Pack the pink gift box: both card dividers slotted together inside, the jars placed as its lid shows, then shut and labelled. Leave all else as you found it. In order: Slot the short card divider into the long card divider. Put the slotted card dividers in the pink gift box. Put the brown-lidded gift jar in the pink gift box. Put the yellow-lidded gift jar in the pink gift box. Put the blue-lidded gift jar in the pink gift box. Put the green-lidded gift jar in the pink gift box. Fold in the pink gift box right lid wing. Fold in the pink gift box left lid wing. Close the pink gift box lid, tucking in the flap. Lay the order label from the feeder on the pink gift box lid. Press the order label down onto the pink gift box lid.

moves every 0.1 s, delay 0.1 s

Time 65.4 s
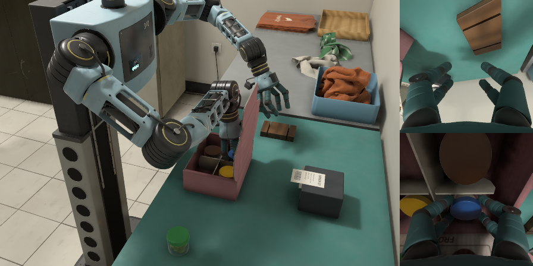C534 R527681489520598493533500595041t519471630i519529631m481530631r481468631e478626426 L565664531541582460570500572050t519533631i519467631m481467631r481533631e503599616

R498479499m500503500
R497465497
R495455492500501501500t500498500i500502500e507483490
R487457476i500502500
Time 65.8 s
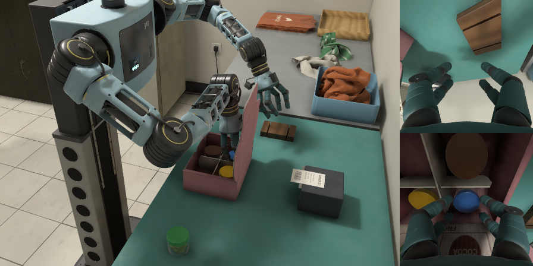C534 R527674489520598493533500595046t519469630i519531631m481533631r481467631e479625426 L564664531541582460570500572050t519533631i519467631m481467631r481533631e503599616

R478467459501503501500t499498500i500502500
R470481444501503502500
R465491436501504502500
R464497433500504502500
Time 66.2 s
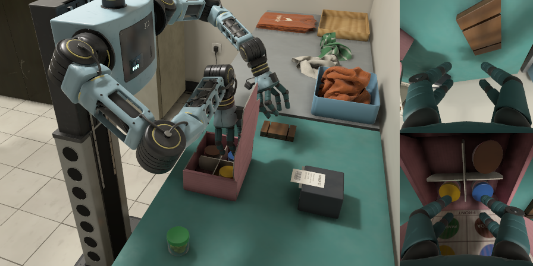C534 R519664474519598494535499594049t518467630i519533631m481533631r481467631e473620411 L564664530541582460570500572050t519533631i519467631m481467631r481533631e503599616

R463499432500504502500
R463500432500504502500
R462501431500504502500
R462501431500505502500
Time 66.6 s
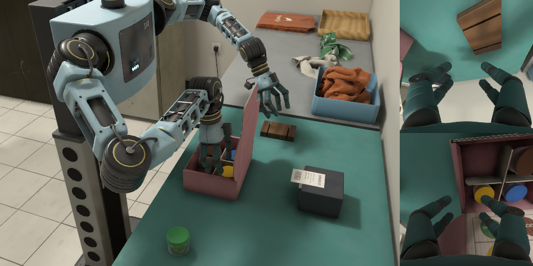C534 R510663456517598494539499592050t518467630i519533631m481533631r481467631e460618398 L564664531541582460570500572050t519533631i519467631m481467631r481533631e503599616

R462502430500505503500
R461505429500505503500
R460508429500505503500
R460511430500504502500
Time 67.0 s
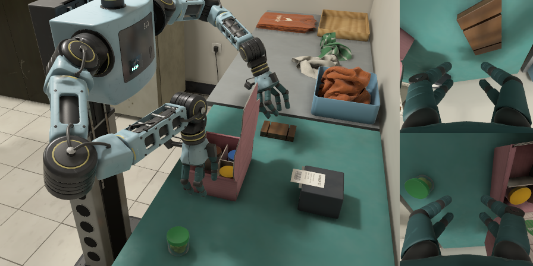C534 R498665434515599494544499590050t518467630i519533631m481533631r481467631e438610385 L564664530541582460570500572050t519533631i519467631m481467631r481533631e503599616

R461513433500504502500
R466513442500504501500
R473511454500503501500
R483507471
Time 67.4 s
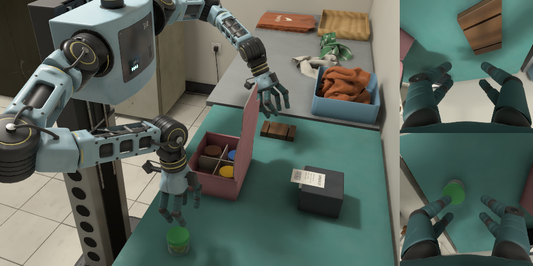C534 R487669414513599494547499588050t518467630i519533631m481533631r481467631e416597382 L564663530541582460570500572050t519533631i519467631m481467631r481533631e503599616

R491504485
hold
hold
hold
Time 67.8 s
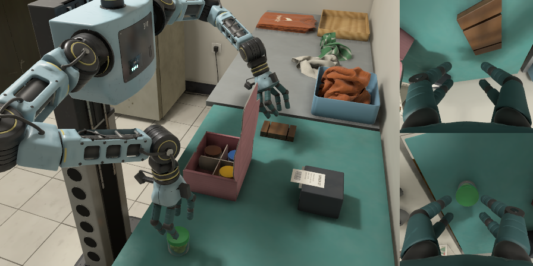C534 R484670408512599494548500588050t518467630i519533631m481533631r481467631e411592382 L564664530541582460570500572050t519533631i519467631m481467631r481533631e503599616

hold
hold
hold
R499499501
hold
hold
R499500501
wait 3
R499507501t500495500i500505500m500505500r500495500
R500515501
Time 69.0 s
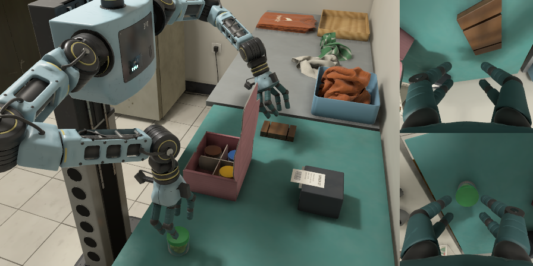C534 R484671408512599494548500588051t518466630i519533631m481534631r481466631e411592382 L564663530541582460570500572050t519533631i519467631m481467631r481533631e503599616

R500522501
R500524500
R499522500
R498519500
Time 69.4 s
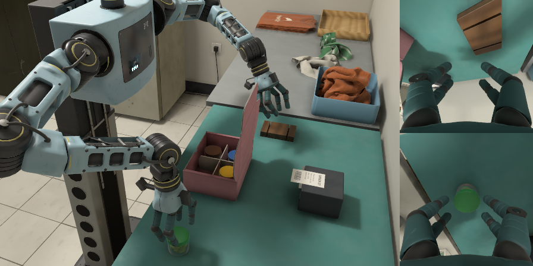C534 R484677409512599494548500588059t518462630i519537631m481537631r481462631e412594382 L564664530541582460570500572050t519533631i519467631m481467631r481533631e503599616

R499513501
hold
hold
hold
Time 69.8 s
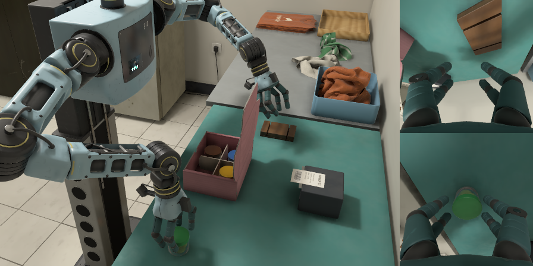C534 R484681409512599494548500588059t518462630i519538631m481538631r481462631e414596382 L564663530541582460570500572050t519533631i519467631m481467631r481533631e503599616

hold
R499500500t500506500i500494500m500494500r500506500
R499501500t500512500i500488500m500488500r500512500
Rt500512500i500488500m500488500r500512500
R499501500t500501500i500498500m500498500r500502500
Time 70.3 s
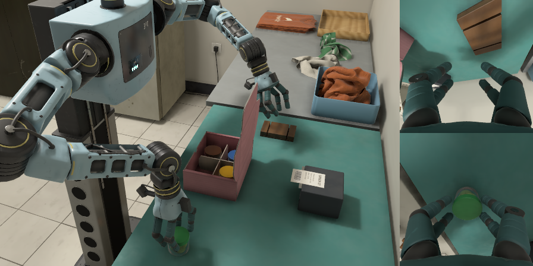C534 R484681409512599494548500588045t518469631i519531631m481531631r481468631e414596382 L564663530541582460570500572050t519533631i519467631m481467631r481533631e503599616

R499501501t500503500i500493499m500493499r500507499
Rt500508498i500487497m500486497r500513497
Rt500511498i500483496m500483496r500517496
Ri500485496
R499500500
hold
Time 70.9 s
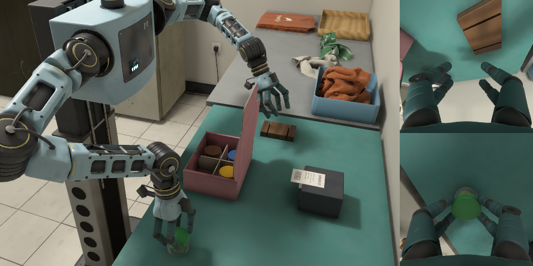C534 R484682409512599494548500588038t519472630i519527631m481528631r481472631e414597382 L564664530541582460570500572050t519533631i519467631m481467631r481533631e503599616

R499498500
R499486501
R501471503
R505456510
R509446519500499500500
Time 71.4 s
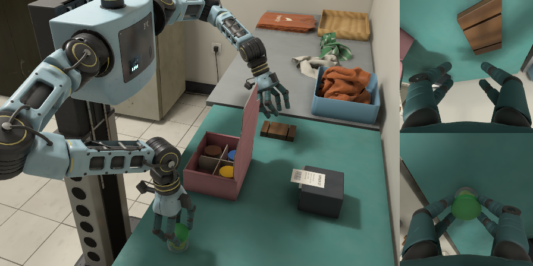C534 R484675409512599494548500588038t519472630i519527631m481528631r481472631e413594382 L564663530541582460570500572050t519533631i519467631m481467631r481533631e503599616

R515446532500497500500 L499499501
R521450542500496500500e535515498
R525458552500495500500e552524500
R526465559500495500500
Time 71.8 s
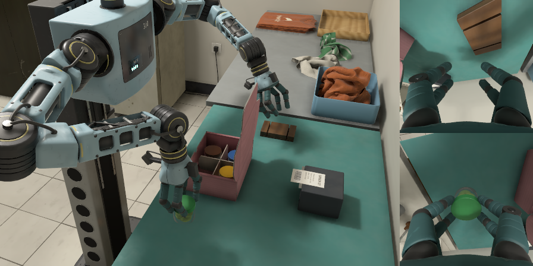C534 R489661419512599494546500589038t519472630i519527631m481528631r481472631e416595381 L564663530541582460570500572050t519533631i519467631m481467631r481533631e503599616

R524474567500494500500
R521484573500494500500
R517496578500494500500
R513506581500494500500
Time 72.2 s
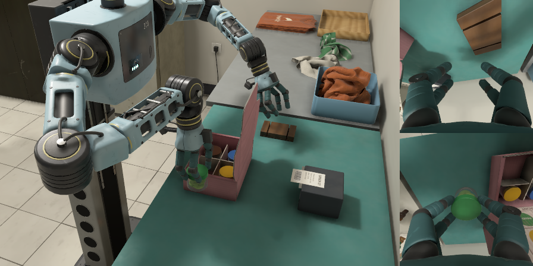C534 R497653439512599494541500591038t519472630i519527631m481528631r481472631e437605384 L564663530541582460570500572050t519533631i519467631m481467631r481533631e503599616

R509512580500494500500
R506515577500494499500e562521546
R504514565501495499500e551508540
R503512551501496499500e538502532
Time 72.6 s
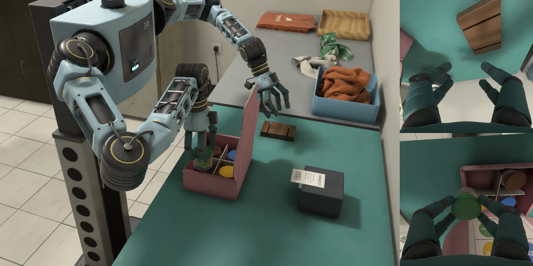C534 R500657464512599494535501594038t519472630i519527631m481528631r481472631e460616397 L565663531541582460569500572050t519533631i519467631m481467631r481533631e503599616

R501508531
R500504516
hold
hold
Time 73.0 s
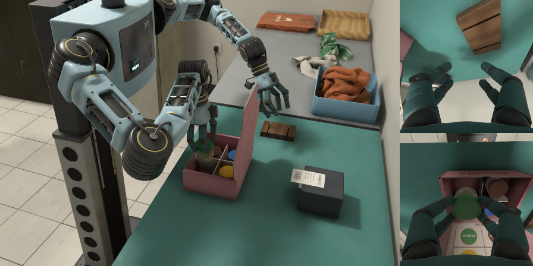C534 R501659475513599495533500595038t519472630i519527631m481528631r481472631e470616405 L564663531541582460570500572050t519533631i519467631m481467631r481533631e503599616

hold
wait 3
R499499498
hold
hold
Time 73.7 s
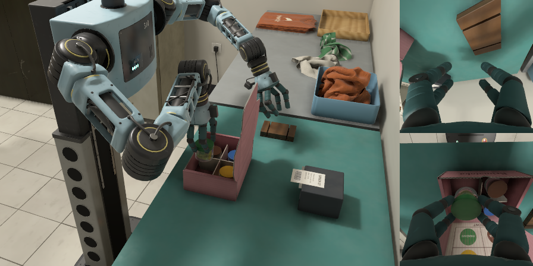C534 R501659475513599496532500595038t519472630i519527631m481528631r481472631e470616405 L564663531541582460570500572050t519533631i519467631m481467631r481533631e503599616

hold
hold
R498512499
R497524499
R497537499
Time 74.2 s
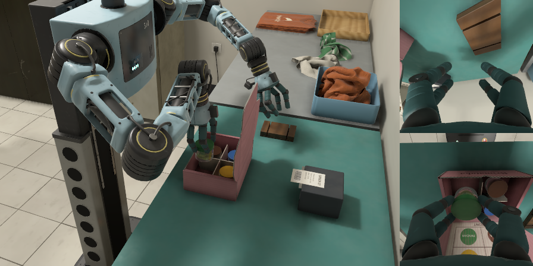C534 R501661474513599495532500595038t519472630i519527631m481528631r481472631e469617405 L564663531541582460570500572050t519533631i519467631m481467631r481533631e503599616

R498542499
R498541499
R498536499
R498528499
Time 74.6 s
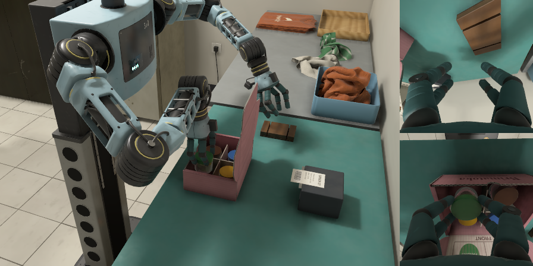C534 R501672474513599495533500595038t519472630i519527631m481528631r481472631e467621405 L564663531541582460570500572050t519533631i519467631m481467631r481533631e503599616

R499521499
R499513500
hold
hold
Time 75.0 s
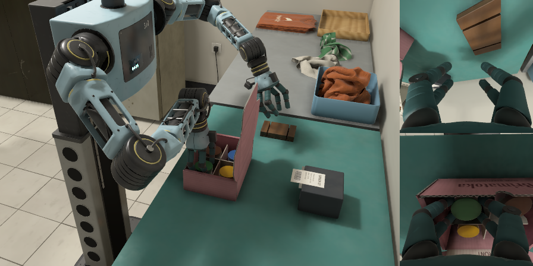C534 R501680474513599495533500595038t519472630i519527631m481528631r481472631e465623406 L564663531541582460570500572050t519533631i519467631m481467631r481533631e503599616

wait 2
Rt500504499i500493498m500492498r500508498
R499498499t500501500i500501500m500501500r500501500
R499497499t500498500i500502500m500502500r500498500
R499495499t500496500i500504500m500504500r500496500
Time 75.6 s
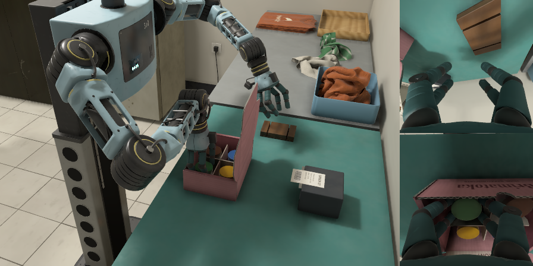C534 R501680474513599496532500595041t519472631i519529631m481530631r481471631e465624406 L564663531541582460570500572050t519533631i519467631m481467631r481533631e503599616

R499490500t500496500r500496500
R499482500
R499468500i500502500
R498457499t500499500m500501500
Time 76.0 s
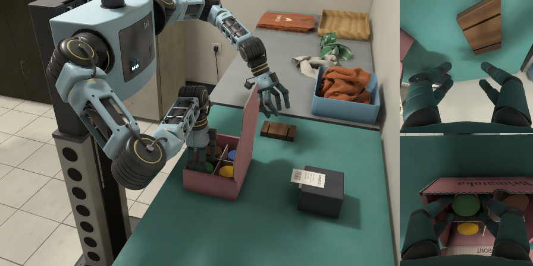C534 R501677474513599496533500595047t519468631i519532631m481532631r481467631e466623405 L564663531541582460570500572050t519533631i519467631m481467631r481533631e503599616

R498453499
R499457499
R499470500i500501500
hold
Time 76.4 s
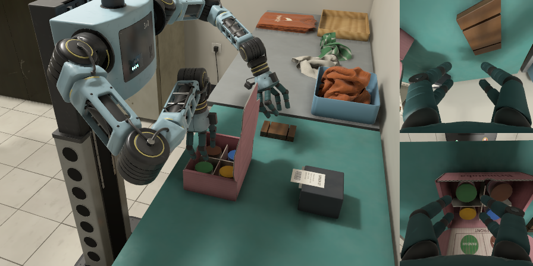C534 R501663474513599496532500595049t519467630i519533631m481533631r481467631e468619405 L564663531541582460570500572050t519533631i519467631m481467631r481533631e503599616

hold
hold
hold
hold
B496500500
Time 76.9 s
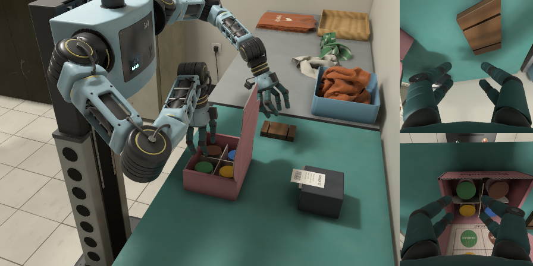C534 R501660474513599496532500595049t519467630i519533631m481533631r481467631e469617405 L564663531541582460570500572050t519533631i519467631m481467631r481533631e503599616

B484500500
B467501500
B454501499
B448501499
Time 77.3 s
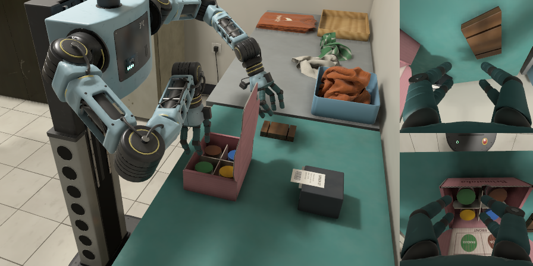C534 R494661477512599496532500595049t519467630i519533631m481533631r481467631e464617407 L558664533541582460570500572050t519533631i519467631m481467631r481533631e497599618

B451501499
B461501500
B477500500
hold
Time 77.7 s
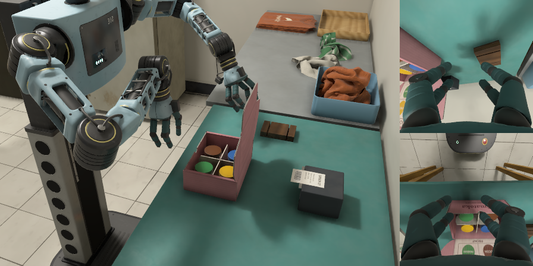C534 R474660484514599495533500595049t519467630i519533631m481533631r481467631e445617414 L538663540542582460570500572050t519533631i519467631m481467631r481533631e479599624

R504501497
hold
hold
hold
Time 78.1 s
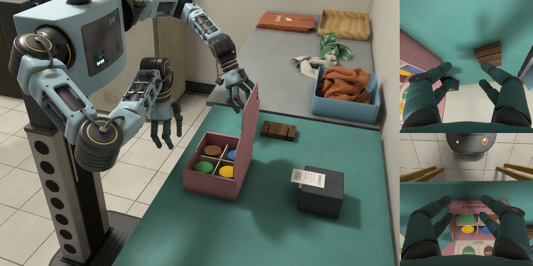C534 R476661483513599496533500595049t519467630i519533631m481533631r481467631e443617414 L539664539541582460570500572050t519533631i519467631m481467631r481533631e477599625

hold
hold
hold
hold
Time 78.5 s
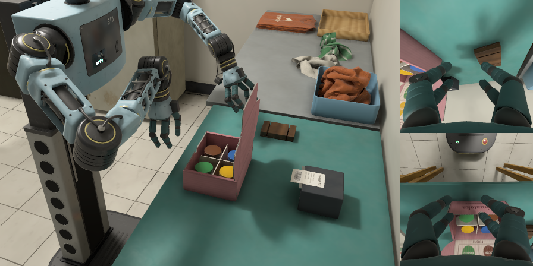C534 R475660483513599496533500595049t519467630i519533631m481533631r481467631e443617414 L538663540541582460570500572050t519533631i519467631m481467631r481533631e477599625

hold
hold
R504494490503492499500t500505500i500494500m500494500r500506500 L501493496501508501500t500494500i500506500m500506500r500494500
R512489479506484498500t500511500i500488500m500488500r500512500 L505486491502517503500t500496500i500503500m500503500r500497500
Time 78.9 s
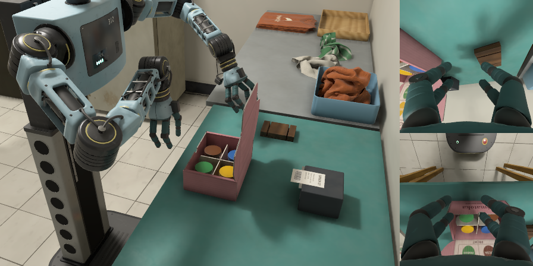C534 R474660483513599496532500595049t519467630i519533631m481533631r481467631e443617414 L538663540541582460570500572050t519533631i519467631m481467631r481533631e477599625

R521482464510473497500t500508500i500492500m500492500r500508500 L510478485502528504500t500495500i500508499m500508499r500492499
R527478454512465495500t500503500i500495499m500494499r500506499 L512471480501536504500t500496500i500505500m500505500
R531475447514460492500t500503500i500497500m500496500r500504500 L514467477498542503500t500495500i500505500m500505500r500494500
R533473445514458489500i500496499m500495499r500505499 L514464476494545502500t500495500i500505500m500505500r500495500
